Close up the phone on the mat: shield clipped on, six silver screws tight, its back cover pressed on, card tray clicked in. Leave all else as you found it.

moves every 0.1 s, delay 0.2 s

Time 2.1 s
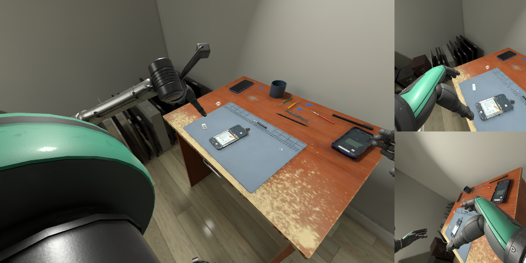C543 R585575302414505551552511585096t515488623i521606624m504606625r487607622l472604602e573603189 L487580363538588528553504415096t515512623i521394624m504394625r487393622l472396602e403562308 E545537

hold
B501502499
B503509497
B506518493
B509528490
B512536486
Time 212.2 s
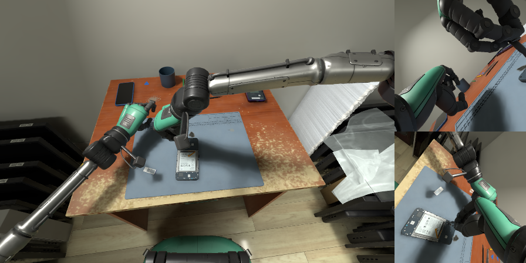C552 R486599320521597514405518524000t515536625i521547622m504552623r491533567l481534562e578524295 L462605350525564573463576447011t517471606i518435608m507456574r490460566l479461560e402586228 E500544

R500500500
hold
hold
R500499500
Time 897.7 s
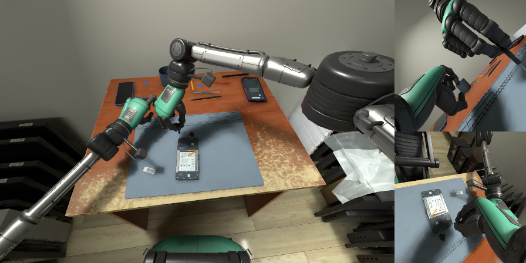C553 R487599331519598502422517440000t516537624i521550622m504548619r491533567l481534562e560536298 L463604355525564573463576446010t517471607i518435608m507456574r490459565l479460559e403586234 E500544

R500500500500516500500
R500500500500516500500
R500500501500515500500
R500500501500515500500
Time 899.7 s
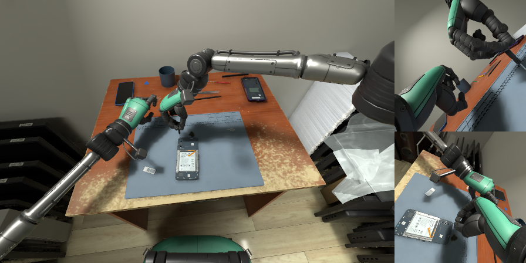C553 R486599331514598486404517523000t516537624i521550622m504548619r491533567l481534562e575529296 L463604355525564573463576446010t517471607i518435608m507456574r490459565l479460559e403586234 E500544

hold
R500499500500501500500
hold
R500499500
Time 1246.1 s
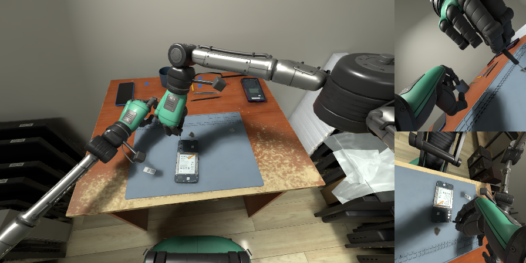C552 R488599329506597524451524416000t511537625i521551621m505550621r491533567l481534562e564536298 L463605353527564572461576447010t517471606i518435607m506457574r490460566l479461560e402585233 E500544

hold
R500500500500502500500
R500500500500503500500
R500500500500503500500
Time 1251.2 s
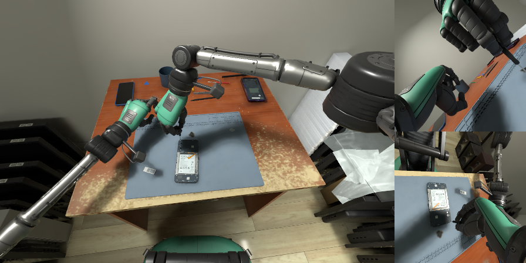C552 R488599329512597522433524430000t511537625i521551621m505550621r491533567l481534562e567536297 L463605353527564572461576447010t517471606i518435607m506457574r490460566l479461560e401585232 E500544

hold
hold
R500500499500502500500
R500500499500504500500
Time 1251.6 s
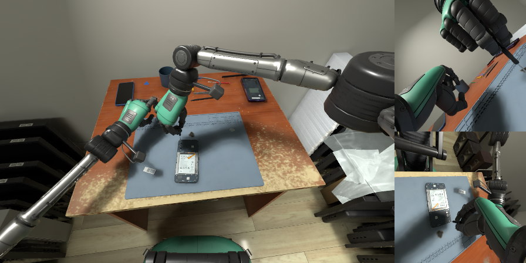C552 R488599329512597522431524432000t511537625i521551621m505550621r491533567l481534562e567536297 L463605353527564572461576447010t517471606i518435607m506457574r490460566l479461560e401585232 E500544

hold
hold
hold
R499499500500502500500
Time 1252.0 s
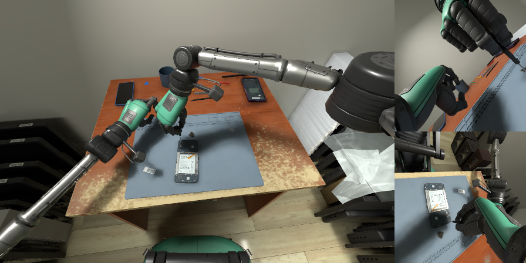C552 R488599329513597521428524435000t511537625i521551621m505550621r491533567l481534562e568536297 L464605353527564572461576447010t517471606i518435607m506457574r490460566l479461560e401585232 E500544

R499499500500504500500
hold
hold
hold
R500500500500501500500
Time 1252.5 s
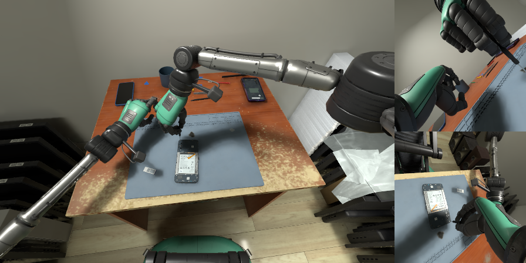C552 R488599329514597521426524437000t511537625i521551621m505550621r491533567l481534562e568536297 L464605353527564572461576447010t517471606i518435607m506457574r490460566l479461560e401585232 E500544

R500499500
R501499500500498500500
R501498499500492500500
R501498499500484500500e493498501
R501498500500476500500
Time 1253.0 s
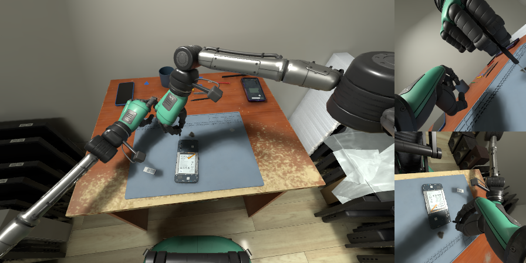C552 R488599329514597521427524436000t511537625i521551621m505550621r491533567l481534562e568536297 L464605353527564572461576447010t517471606i518435607m506457574r490460566l479461560e401585232 E500544

R502499501500466500500
R502500501500460500500
R502500500500462500500e481498501
R502500500500470500500
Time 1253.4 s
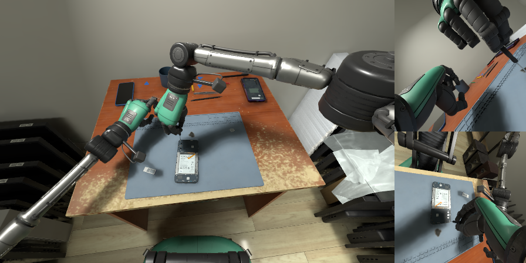C552 R488598330505597525456524414000t511537625i521551621m505550621r491533567l481534562e561536298 L463605353527564572461576447010t517471606i518435607m506457574r490460566l479461560e402585233 E500544

hold
R500501500500497500500
R500501500500505500500
R500501500500507500500
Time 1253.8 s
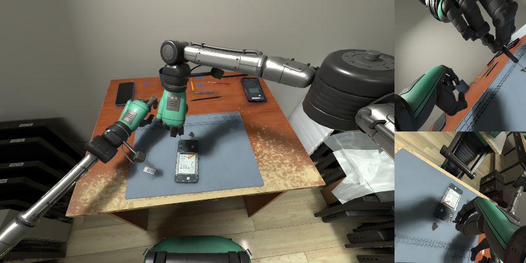C552 R488598330496597524487524404000t511537625i521551621m505550621r491533567l481534562e558535298 L464605353527564572461576447010t517471606i518435607m506457574r490460566l479461560e402585232 E500544

hold
hold
R500500500
hold
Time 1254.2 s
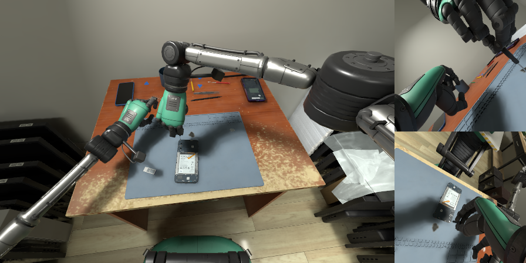C552 R488599330498597525481524405000t511537625i521551621m505550621r491533567l481534562e559536298 L463605353527564572461576447010t517471606i518435607m506457574r490460566l479461560e401585232 E500544

hold
R500500499500502500500
R500500499500504500500
hold
hold
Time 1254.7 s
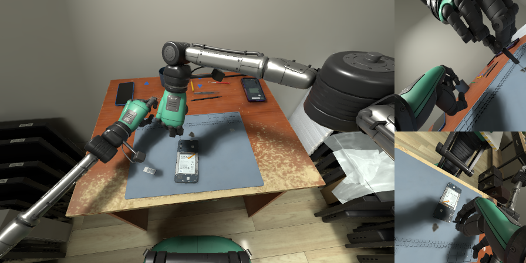C552 R488599330498597525478524405000t511537625i521551621m505550621r491533567l481534562e559536298 L463605353527564572461576447010t517471606i518435607m506457574r490460566l479461560e402585232 E500544

R500499500500502500500
R500499500500504500500
hold
R500500500
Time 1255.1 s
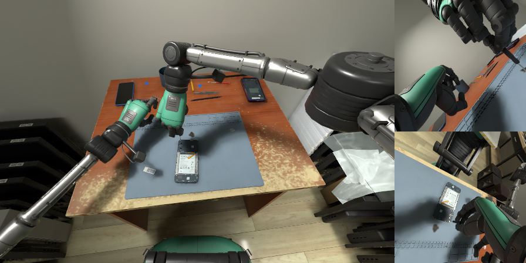C552 R488599330499597525474524406000t511537625i521551621m505550621r491533567l481534562e560536298 L463605353527564572461576447010t517471606i518435607m506457574r490460566l479461560e402585232 E500544

hold
hold
R500500500500502500500
R500500500500504500500
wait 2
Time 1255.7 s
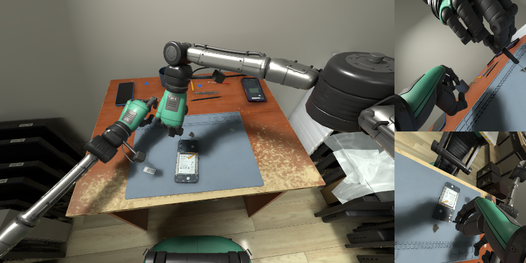C552 R488599330500597525473524407000t511537625i521551621m505550621r491533567l481534562e560536298 L464605353527564572461576447010t517471606i518435607m506457574r490460566l479461560e402585232 E500544

R500500499500502500500
R500500499500504500500
R500499500
hold
